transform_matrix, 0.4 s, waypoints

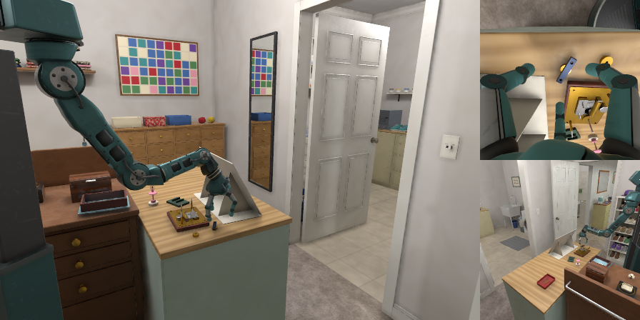R 509 -235 72, 1 4 -100, -43 90 3, 93, tips 0 -55 153, 48 27 153, -48 28 153. Base. Camera -422 -773 545, 88 41 -23, 43 -90 1
matrix: -0.903 -0.429 0.010 0.509 -0.428 0.903 0.043 -0.235 -0.027 0.035 -0.999 0.072; gripper: 0.093; thumb: 0.000 -0.055 0.153; index: 0.048 0.027 0.153; middle: -0.048 0.028 0.153
base: 0.000 0.000 0.000

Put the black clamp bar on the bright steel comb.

matrix: -0.888 -0.460 -0.001 0.510 -0.460 0.888 0.001 -0.246 0.001 0.001 -1.000 0.072
